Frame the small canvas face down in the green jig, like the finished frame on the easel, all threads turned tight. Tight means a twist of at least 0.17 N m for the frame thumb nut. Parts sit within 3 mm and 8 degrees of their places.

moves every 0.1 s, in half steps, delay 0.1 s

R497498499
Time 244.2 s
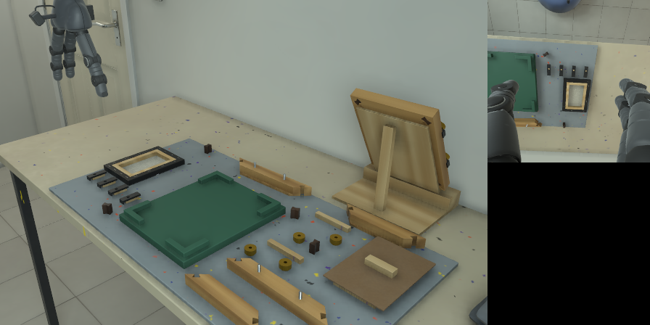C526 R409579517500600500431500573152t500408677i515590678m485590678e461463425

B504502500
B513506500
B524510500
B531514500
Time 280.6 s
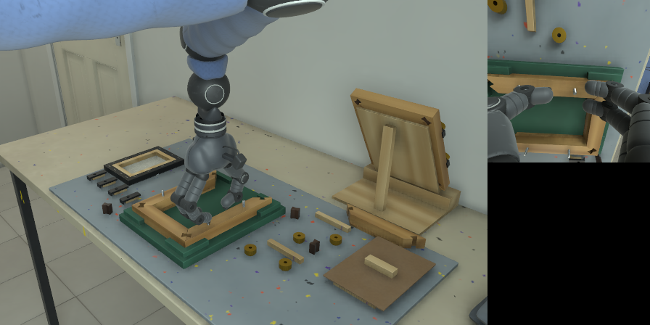C526 R487635465499600501427500431043t500466659i515531660m485532660e508504369

R620496481502500496500
R620496481e500500469
R620496481501500494500e500498484
R621496482e500500488
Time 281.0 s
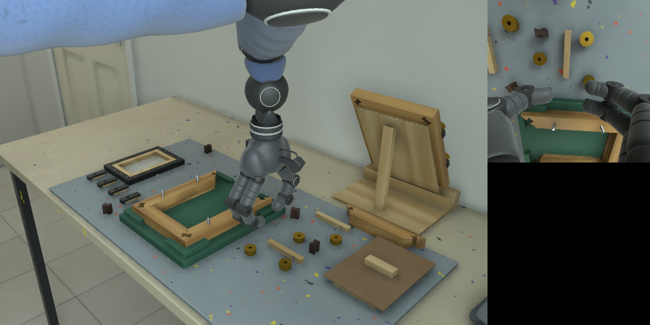C526 R513634461500600502428502431043t500466659i515531660m485532660e509504360

R618496482e500504493
R621496482502500496500
R621496487
R619498495501500494500
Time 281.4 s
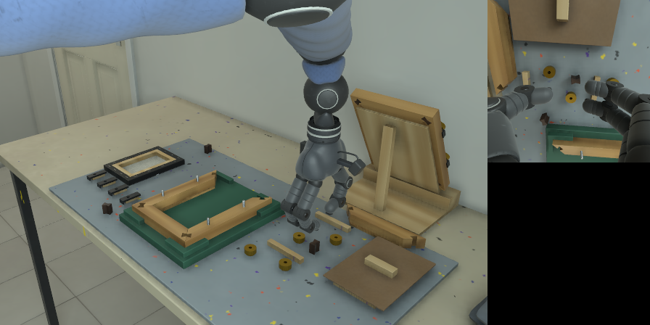C526 R539634457502600503428503431043t500466659i515531660m485532660e508504358

R611496521
R600498549e499514590
R576510575501500494500e495520611
R548524583
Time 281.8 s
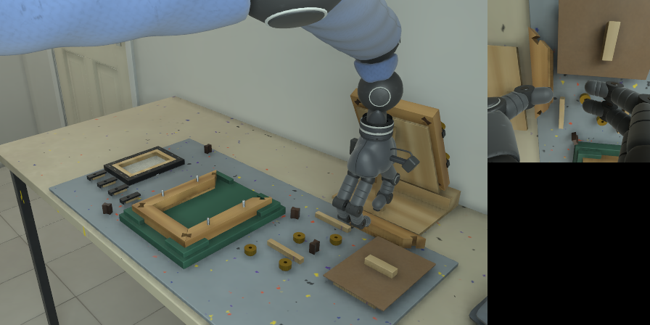C526 R563635463503600503428504431043t500466659i515531660m485532660e509506369

R522532559
R507530526
R499520506
hold
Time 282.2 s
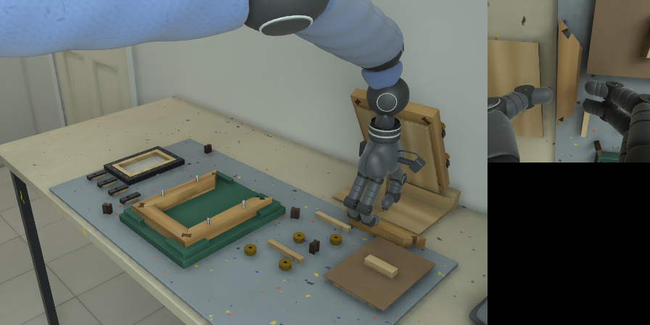C526 R568642473504600504428505431043t500466659i515531660m485532660e507512385

hold
hold
hold
hold
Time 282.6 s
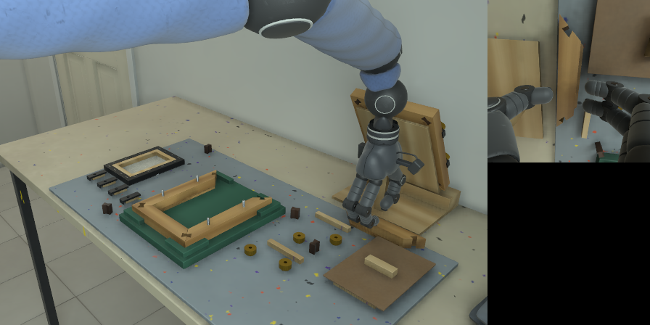C526 R568642473505600504428506431043t500466659i515531660m485532660e507512385

R499498503500502500500
R500502504
R499514503502502499500
R498526501
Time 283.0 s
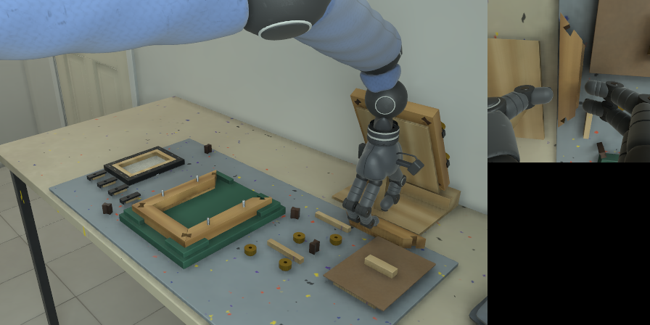C526 R569644474505600504427506432043t500466659i515531660m485532660e507513386

R499526498
R497520499
R496510500
hold
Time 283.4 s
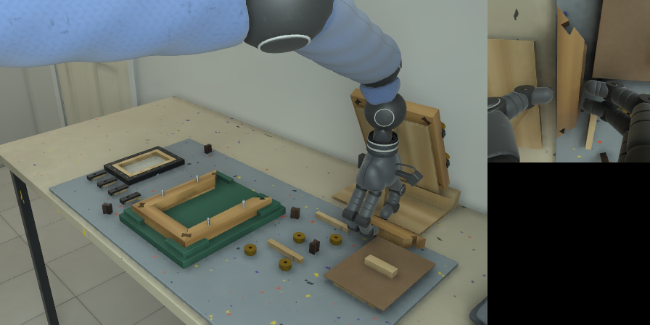C526 R569649474505600504427507432043t500466659i515531660m485532660e507516386

hold
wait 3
Rt500502500i500496501m500495500
R497496499
Rt500505500i500495500m500495500
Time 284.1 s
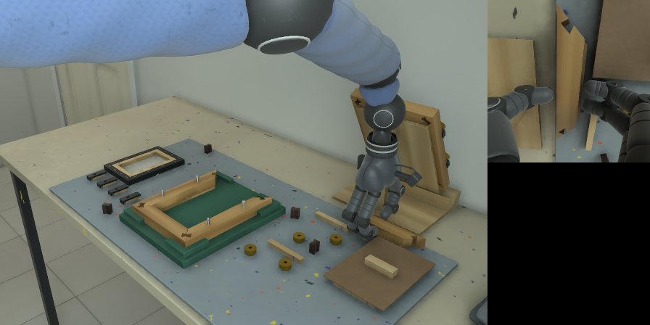C526 R569649474505600505427507432042t500467659i515531660m485531660e507516386

Rt500505500i500495500m500495500
Rt500504500i500495500m500495500
Rt500503500i500495500m500495500
Rt500498500i500495500m500500499
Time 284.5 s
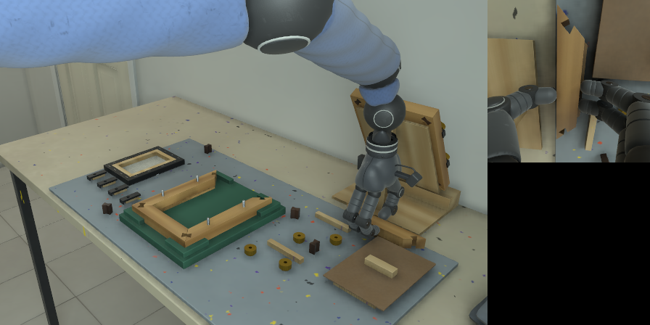C526 R569649474505600505427507432030t500472659i515525660m485525660e507516386

Rt500501499i500498499m500498499
Rt500507496i500496497m500495497
Rt500512495i500493496m500491497
R497492499i500492496m500491496
